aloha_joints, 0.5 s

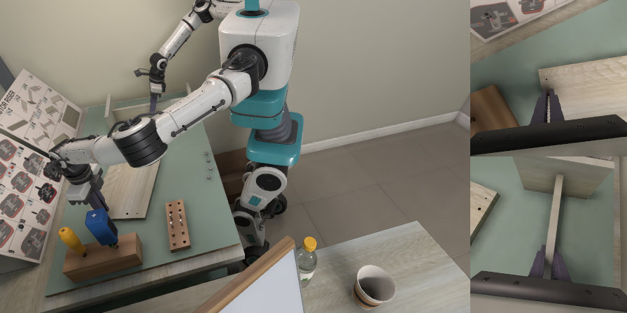R joints 92 20 -127 76 -90 37 30, 597 -104 799, 30 17 -94, 50 -87 0, 16. L joints 86 66 -109 77 94 -67 26, 470 481 814, 0 0 -100, 26 -97 0, 6. Torso joints 382. Base. Camera -105 863 1534, 20 -69 -69, -97 -25 -4
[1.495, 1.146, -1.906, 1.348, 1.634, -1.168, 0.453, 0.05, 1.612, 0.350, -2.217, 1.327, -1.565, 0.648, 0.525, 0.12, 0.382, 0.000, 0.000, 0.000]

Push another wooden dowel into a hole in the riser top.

[1.478, 1.137, -1.906, 1.332, 1.636, -1.152, 0.447, 0.16, 1.609, 0.351, -2.212, 1.322, -1.553, 0.652, 0.511, 0.00, 0.382, 0.000, 0.000, 0.000]
